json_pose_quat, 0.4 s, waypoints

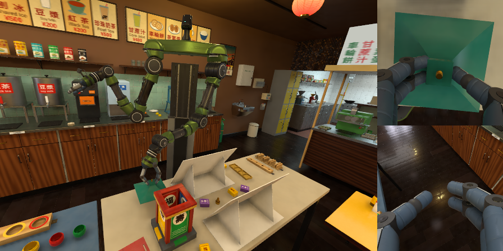R 268 -682 571, 9 -82 -56, -99 -10 0, 20, tips 0 -19 146, 12 18 146, -12 18 146. L 511 -146 125, 27 15 -95, 49 -87 0, 25, tips 0 21 144, 12 -22 146, -12 -22 146. Base. Camera 1263 14 722, -95 3 -31, 1 100 7
{"right": {"position": [0.268, -0.682, 0.571], "rotation": [0.313, 0.656, -0.592, 0.348], "gripper": 0.020, "thumb": [0.000, -0.019, 0.146], "index": [0.012, 0.018, 0.146], "middle": [-0.012, 0.018, 0.146]}, "left": {"position": [0.511, -0.146, 0.125], "rotation": [0.038, -0.956, -0.249, -0.150], "gripper": 0.025, "thumb": [0.000, 0.021, 0.144], "index": [0.012, -0.022, 0.146], "middle": [-0.012, -0.022, 0.146]}, "base": [0.000, 0.000, 0.000]}

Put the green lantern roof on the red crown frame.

{"right": {"gripper": 0.019}, "left": {"position": [0.587, -0.166, 0.282], "rotation": [0.058, -0.957, -0.246, -0.141], "gripper": 0.011, "thumb": [0.000, -0.007, 0.130], "index": [0.012, 0.003, 0.136], "middle": [-0.012, 0.003, 0.136]}, "base": [0.000, 0.000, -0.001]}
